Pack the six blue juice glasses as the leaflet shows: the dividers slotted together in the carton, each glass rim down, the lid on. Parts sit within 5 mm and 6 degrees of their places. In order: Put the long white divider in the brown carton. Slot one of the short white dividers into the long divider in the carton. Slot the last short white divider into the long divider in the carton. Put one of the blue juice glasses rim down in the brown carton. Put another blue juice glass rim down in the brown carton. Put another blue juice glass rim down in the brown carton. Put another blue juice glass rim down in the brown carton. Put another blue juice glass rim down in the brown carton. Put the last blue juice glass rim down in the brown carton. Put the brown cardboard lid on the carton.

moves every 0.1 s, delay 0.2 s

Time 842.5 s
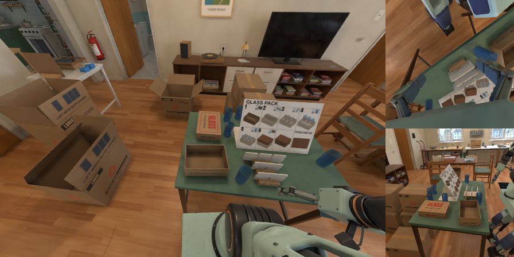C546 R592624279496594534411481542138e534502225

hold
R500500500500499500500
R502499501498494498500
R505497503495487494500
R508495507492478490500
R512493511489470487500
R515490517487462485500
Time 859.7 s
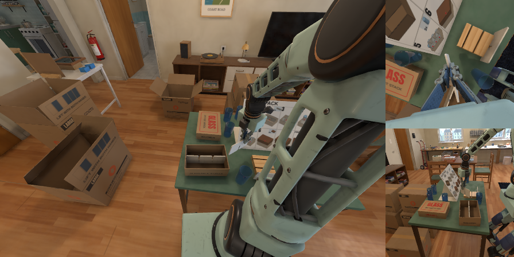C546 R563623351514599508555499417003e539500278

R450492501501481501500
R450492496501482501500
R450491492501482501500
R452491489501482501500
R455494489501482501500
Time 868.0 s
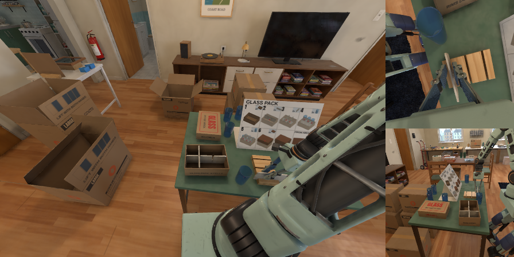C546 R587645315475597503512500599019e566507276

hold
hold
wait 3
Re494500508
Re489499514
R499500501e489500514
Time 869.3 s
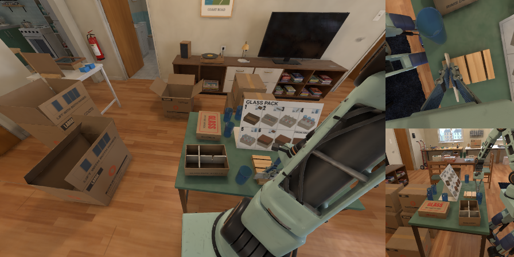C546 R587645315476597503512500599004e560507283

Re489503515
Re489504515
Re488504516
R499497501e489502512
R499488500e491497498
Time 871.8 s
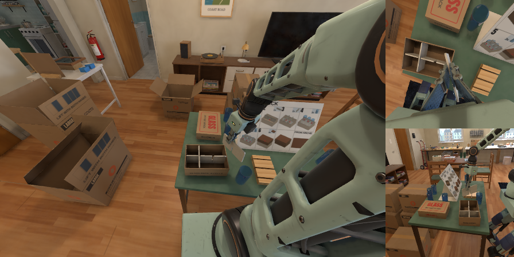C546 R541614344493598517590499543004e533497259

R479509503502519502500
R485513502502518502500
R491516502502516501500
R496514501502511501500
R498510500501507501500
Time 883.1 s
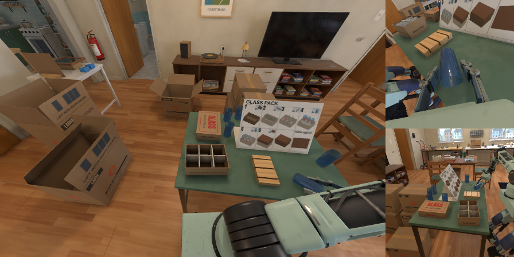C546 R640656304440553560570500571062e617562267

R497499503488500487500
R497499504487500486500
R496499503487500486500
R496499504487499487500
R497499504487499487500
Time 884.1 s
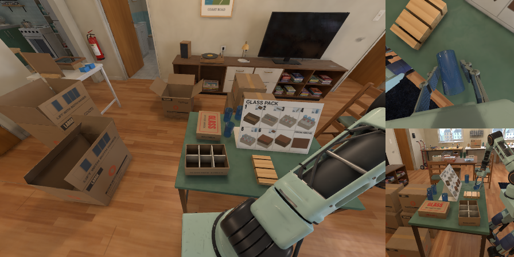C546 R636655308475594524570500571062e592529288

R496500505487500487500
R495500504487500487500
R495501503487500487500
R496500504487499487500
R496500505487500487500
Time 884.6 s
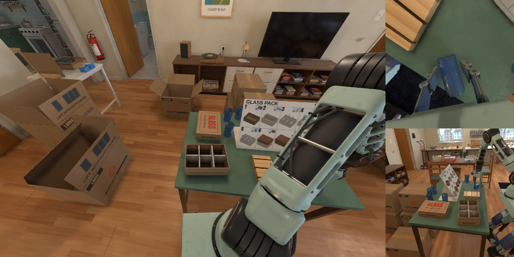C546 R634655310499600500571500571062e575522300

R496501504487500487500
R495501504487500487500e457518539
R495501504487500486500
R495501505487500486500
R496501504487500487500
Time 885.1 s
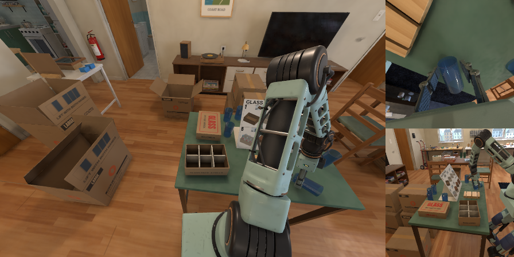C546 R632655312524594477571500571062e555527318

R496501504486500487500
R496501504487500487500
R496501504488500487500
R496501503488500488500
R497501502490500490500
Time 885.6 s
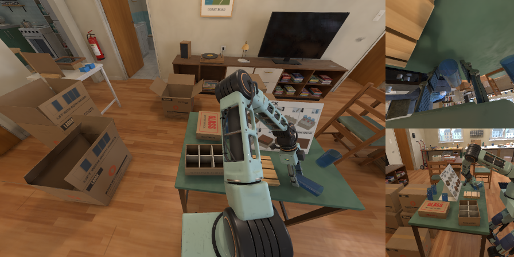C546 R630655314545577455571500571062e530546336

R498501502494500493500
hold
R499500500499500499500
R500500500
R500500500500500500477
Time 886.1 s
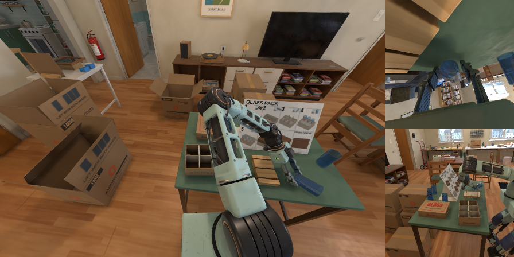C546 R629655315554565446571499571062e517562342

hold
hold
hold
hold
hold
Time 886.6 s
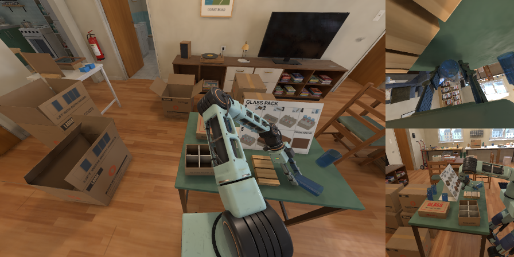C546 R629655315554564446571499571052e517563342

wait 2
R500489500500499502500
R499477500500499504500e501478493
R493465501500498509500e504462486
R486458502499497514500e507448478
R479458502499496517500e507445472
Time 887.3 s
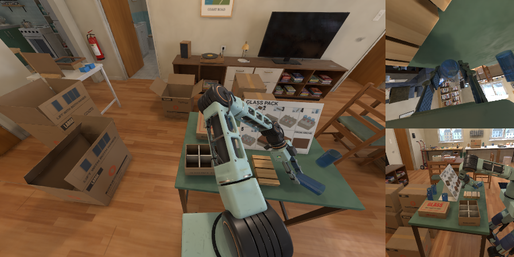C546 R628652315554566447570501572052e517558340

R472465503500495517500
R465469506500495517500
R459473506500495518500
R454478507500495518500e498468469
R451482507501495518500e497473471
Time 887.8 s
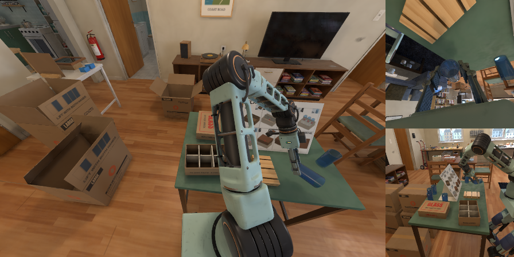C546 R615630317535580452560520577052e519530325

R449486507501494517500
R448488507502494517500
R447488508502494517500
R447488508503495517500e501484474
R447489507503495516500
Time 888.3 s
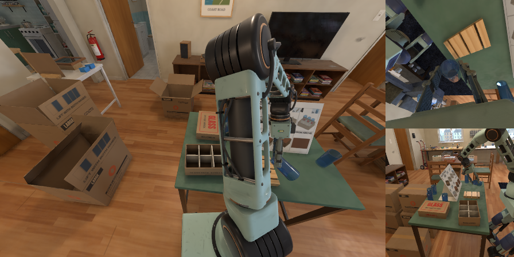C546 R591622321515589457543533584052e518514307

R447489506503494516500
R446489506504493517500
R447490506505494517500
R447490506505494517500e505491480
R447490505505494516500e503493483
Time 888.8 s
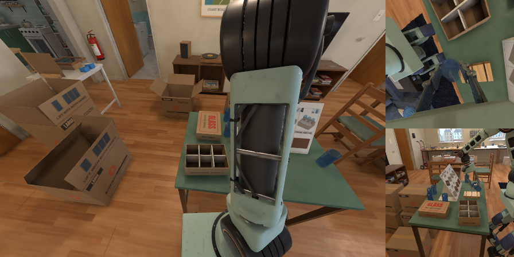C546 R563615326492593464522537590052e520505291

R447490505506494516500e504494483
R446490505507494517500
R448492505507494516500
R448494504507494516500
R451497504508494516500
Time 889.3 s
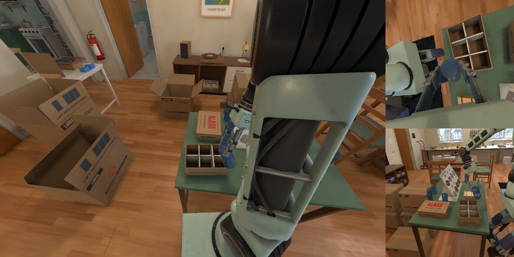C546 R531609329465590473498528596052e523501280

R455500504508495516500
R462506504508496515500
R469512504508496514500
R480516503507497511500
R491516502505498506500
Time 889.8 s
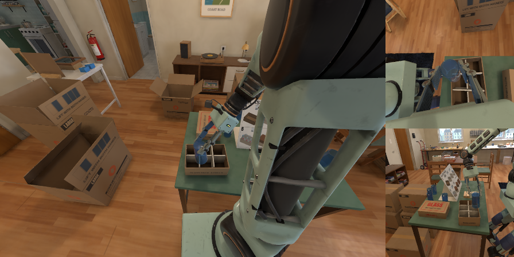C546 R505609332443580481482510598052e524500278

R497510500502499503500
hold
hold
hold
R500510501
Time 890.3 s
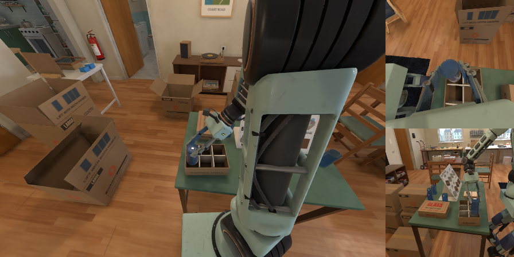C546 R500615332435574485477500597052e522502284

R500521502e489508520
R500530501e486512526
R500533500e488514528
R501531500e491514526
R501527500
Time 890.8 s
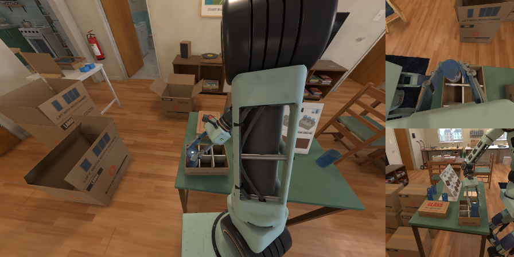C546 R500625333435574484477501597052e518505292

R501521500
R500514500500500500514
R500507500500500499510
hold
hold
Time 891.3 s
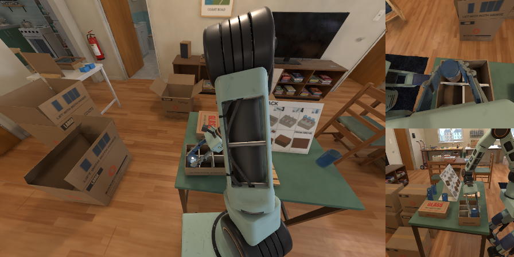C546 R500637333435574484477501597054e515512303

hold
hold
R500489500
R500478500
R502473501501500497500
R504473504502500493503
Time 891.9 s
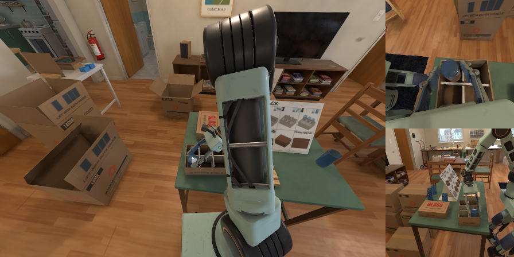C546 R500636333436575484477501597062e515511301

R510477512504500489500
R517484520504500485503
R522491527504499483500e495497489
R526496533505499482504e490501499
R529500536505500482500e488504507
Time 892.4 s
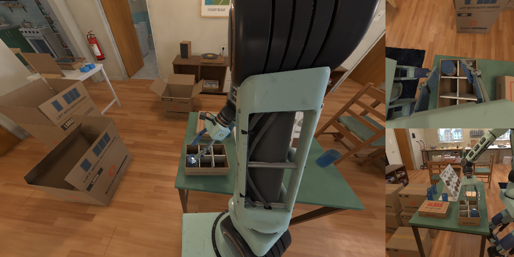C546 R504622338449585488478500597067e519503285

R532502537505500483500e486507512
R533503538505499482500e483510515
R533502538505499482505e482511516
R532500538506500482500e482512516
R534499538506500482500e481514517
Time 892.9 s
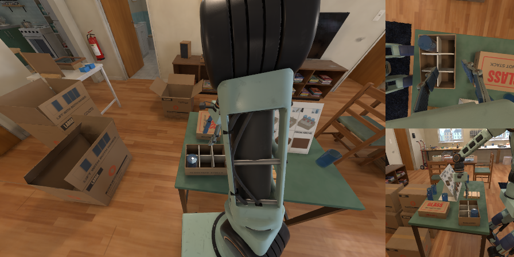C546 R520621355477597495476499597071e512506290

R535498538505499482500
R534498538505499482503
R533499537506500482500
R531502533505500482500
R526508527505499482500e475525517
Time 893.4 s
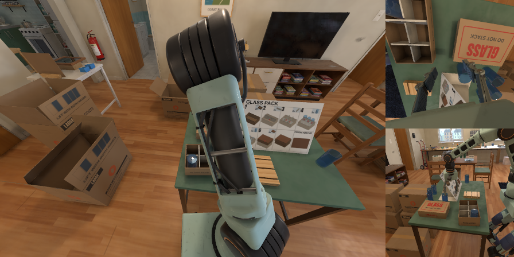C546 R540620378513599504474500597079e502514300

R520513522505499483500e472526514
R511515513504500488500e477522509
R506514505503500492500
R503510501
hold
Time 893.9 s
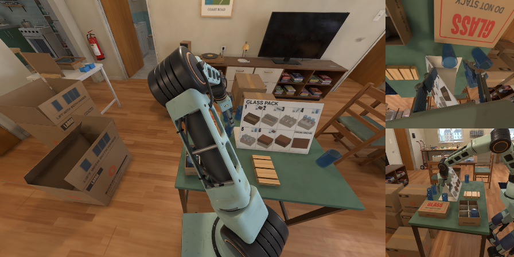C546 R553624391542590511474500597079e491526309

R500501499
hold
hold
hold
R502512500500500500497
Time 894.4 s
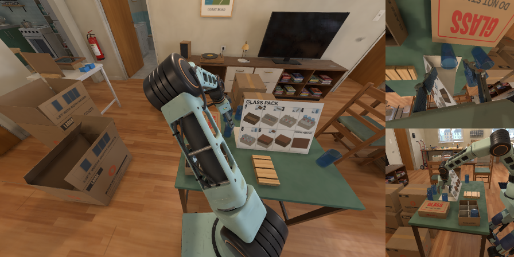C546 R554627392545588513474500597079e488528310

R504524500500500500490
R506532501
R508534501500500500496
R509530502
R509520502e501512511
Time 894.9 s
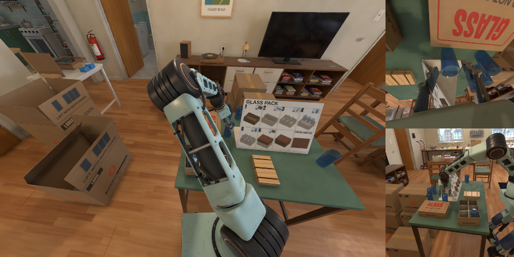C546 R556638392545588512474500597067e489532314

R505510501e499507506
Re500502502
R500500500
R500500500500500500474
hold
hold
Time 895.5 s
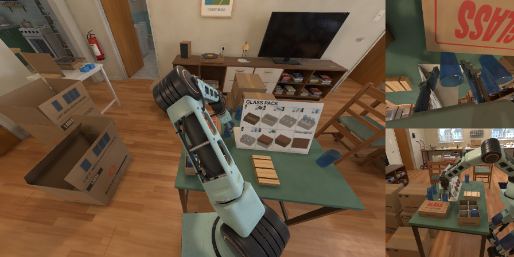C546 R559645392545588512474500597065e489537319

hold
hold
hold
hold
hold
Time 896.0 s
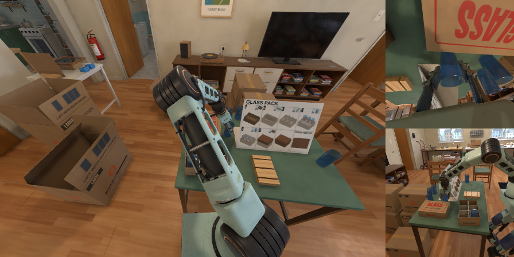C546 R559645392545588512474500597053e489537319

R500488500
R500475500501500501500
R500461499503502504500
R501452498504503506500
R503447497505504507500e517468476
R504446495506505509500e519468474
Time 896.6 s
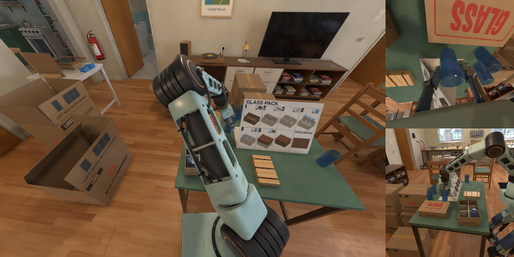C546 R559636392543589514475497597053e492531314

R506449491506506511500e524468472
R509451487507507512500e528468469
R512461482508507514500e531471468
R515474478508507515500e533474469
R519491475507508515500e534479472
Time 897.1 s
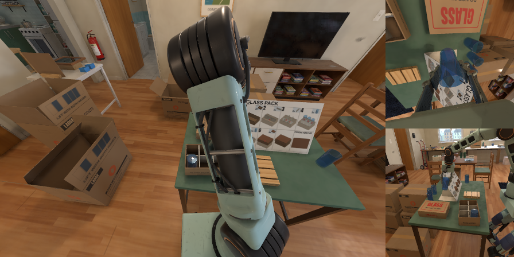C546 R562605387526594523489479597053e504513299

R521504471507508515500e534484476
R526511467506508515500
R531512464506508515500
R535510464505507515500
R538507465504506513500
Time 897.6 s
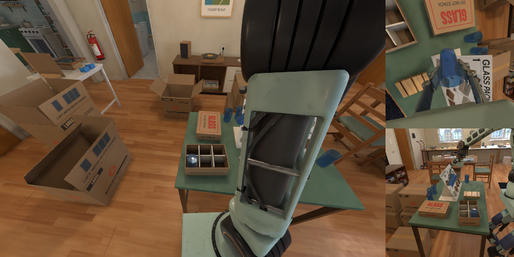C546 R573604371502594534511466593053e522502284

R540506466503505512500
R542504465503505511500
R541502467502505510500e521509521
R542501467502505509500e525513525
R544500469502504509500
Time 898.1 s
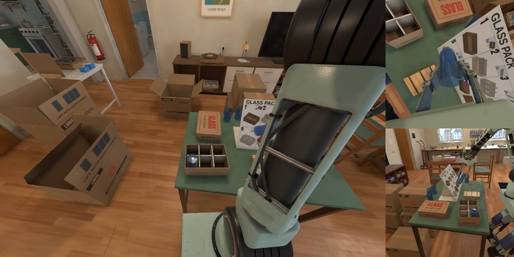C546 R594608351484589543530463588053e536502285

R545500469501504509500
R543503469501504509500
R542506469502504510500
R541513471502505512500
R541521472502506514500
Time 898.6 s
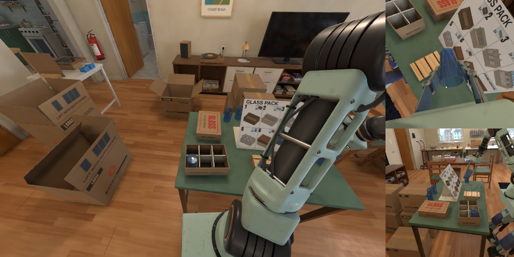C546 R616608335473584547542466584053e556511297

R535529475502506515500e562538493
R529535478502506516500e561537478
R523541483502506517500e557539470
R518546487501506517500e552543467
R513549491501506516500e545546467
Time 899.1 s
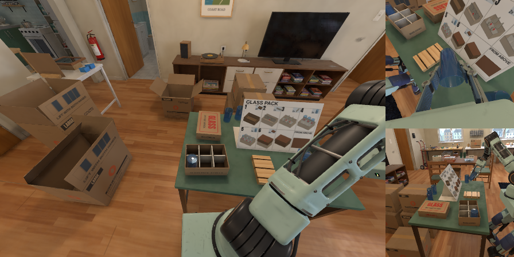C546 R637623319453570555560479578053e589531295

R509549493500506516500e539550469
R505544496500505514500e530549478
R502537499500503511500
R500527500500502506500
R500517501500501502514
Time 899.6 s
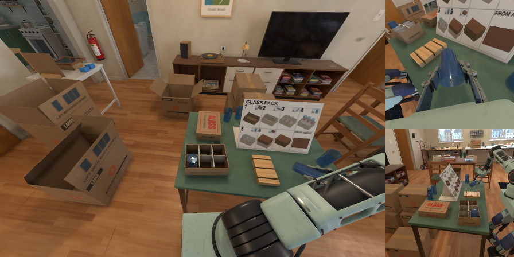C546 R642647315440553560569496572053e613558278

R500508500500500500509
R500503500
hold
hold
hold
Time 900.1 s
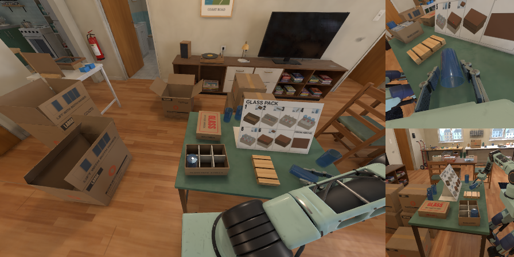C546 R642656315438549561570501571062e616568277

hold
R499500501497500497500
R499500502494500494500
R498499502491500491500
R497500502489500488500
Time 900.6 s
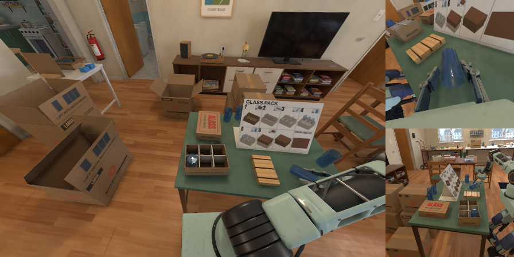C546 R642656316440553560570501571062e615566278

R497499503488500487500
R497499503487500487500
R497500503487499487500
R497500503487499487500
R497499503487500486500e469474525
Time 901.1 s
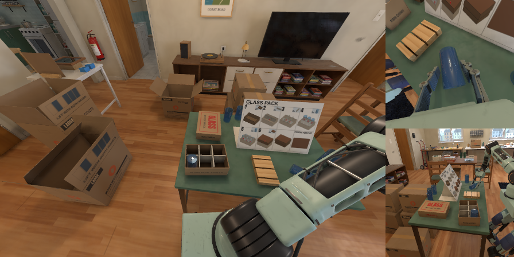C546 R641655317454576546571500571062e606548288

R496499503487500486500
R496499504487500487500
R496500504487500487500
R496500504487500487500
R496499504487499487500
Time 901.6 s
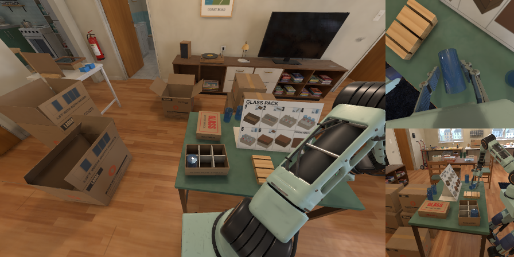C546 R639655318473593527571500571063e589535300

R496500504487499487500
R495500504487500487500
R495500504487500487500
R496500504487500487500e461507529
R496501504487500487500
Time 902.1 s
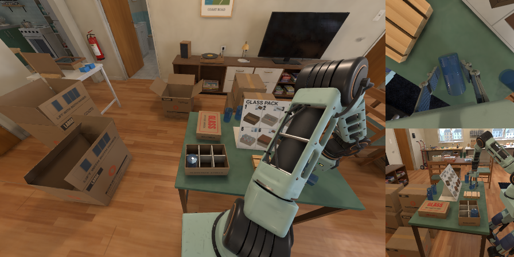C546 R636655320500600500570500571062e571529312

R495501504487500486500
R495501504487500486500
R495501504487500487500
R496501504487500487500
R496501504487500487500
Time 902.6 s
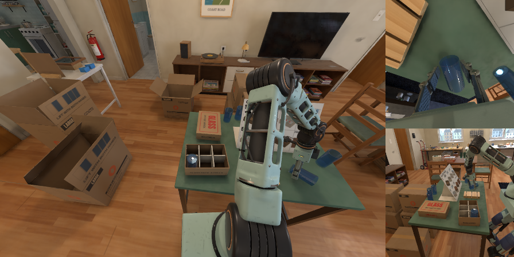C546 R634655323524594476570500571062e549536328

R496501504487500487500
R496501504487500486500
R496501504488500487500
R496501504488500488500e467547511
R497500502491500490500e476540507
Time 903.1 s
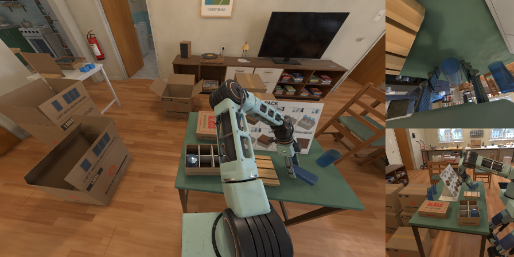C546 R632655325546577455570499571062e527555340

R498501502494500493500
R499500501
hold
R500500500
R500501499500500500477
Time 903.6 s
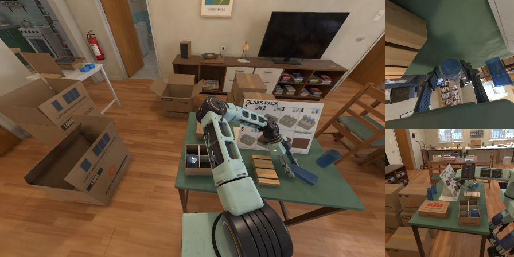C546 R631655326555564446570499571062e516572344

hold
hold
hold
hold
hold
hold
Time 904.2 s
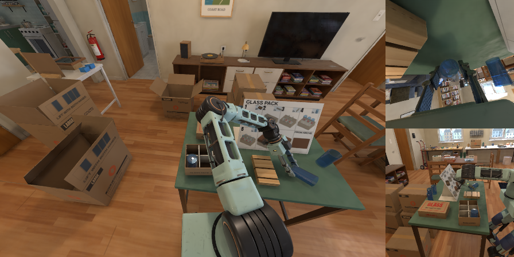C546 R631655326555564446570499571052e516572344

hold
R500490500500499502500
R499478500500499504500
R495467500502499509500
R489463500502498514500e512449486
R483462500502497517500e510446481
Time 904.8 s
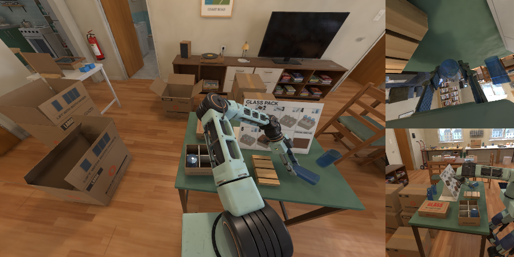C546 R631651326553566447570501572052e516567343

R476467501503497517500e508451478
R470472501503496517500e504455475
R464477501503496517500e501460474
R459481502503496517500e499464473
R455484501503496517500e498467472
